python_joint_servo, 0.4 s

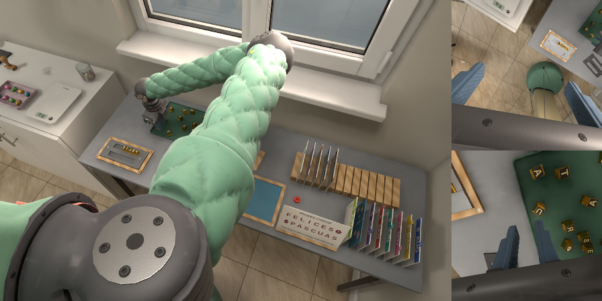R joints 77 19 -116 90 76 -60 8, 715 22 863, 0 0 -100, 94 -35 0, 23. L joints 114 69 -100 112 102 -98 44, 678 425 1416, 0 0 -100, 0 -100 0, 110. Torso joints 914. Base. Camera 46 -337 1783, 52 7 -85, 7 -100 -4
right.servo_j([1.351, 0.339, -2.030, 1.573, 1.324, -1.048, 0.135])
right.gripper.move(0.023)
left.servo_j([1.997, 1.202, -1.751, 1.962, 1.788, -1.711, 0.761])
left.gripper.move(0.110)
torso.move(0.914)
base.move(0.000, 0.000, 0.000)

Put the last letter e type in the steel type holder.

right.servo_j([1.366, 0.471, -2.043, 1.543, 1.368, -1.005, -0.019])
left.servo_j([1.996, 1.203, -1.751, 1.961, 1.788, -1.710, 0.759])
